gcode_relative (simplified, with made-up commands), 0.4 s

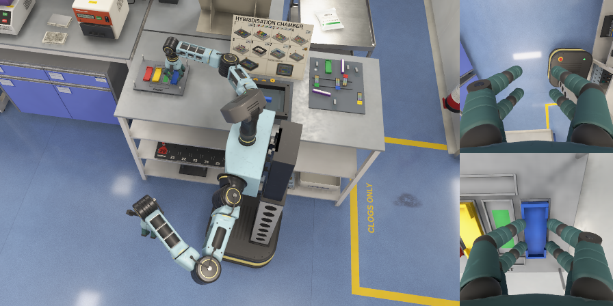R 537 -493 40, 0 0 -100, -100 -9 0, 27, tips 19 -21 131, 19 22 131, -19 22 131, -19 -22 131. L 339 369 161, 0 0 -100, 0 -100 0, 38, tips 19 27 131, 19 -27 131, -19 -27 131, -19 27 131. Base. Camera -30 776 1660, 9 -47 -88, -97 -24 3

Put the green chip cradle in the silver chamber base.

T1 G91 G1 X-1.2 Y-0.2 Z33.6 A0.0 B0.0 C0.0 S28.8
T1 M100 (thumb) 0.0 -0.9 0.0
T1 M100 (index) 0.0 1.4 -0.4
T1 M100 (ring) 0.0 -1.7 -0.3
T2 G91 G1 X0.0 Y0.0 Z0.0 A0.0 B0.0 C0.0 S37.0
